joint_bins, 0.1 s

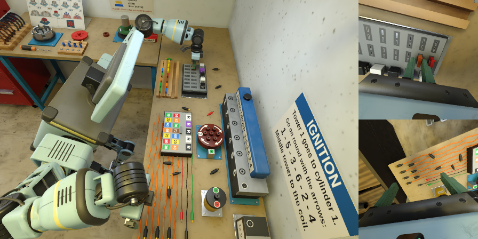R joints 21 132 40 91 133 -104 27, 441 -372 268, 0 0 -100, 0 100 0, 110. L joints 7 124 16 79 122 -81 6, 511 553 74, 0 1 -100, -11 99 1, 18. Torso joints 270. Base. Camera 543 -495 912, -5 58 -81, 98 17 6

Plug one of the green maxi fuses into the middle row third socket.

128 128 128 127 128 128 128 255 145 121 125 149 121 123 114 41 128 128 128 128
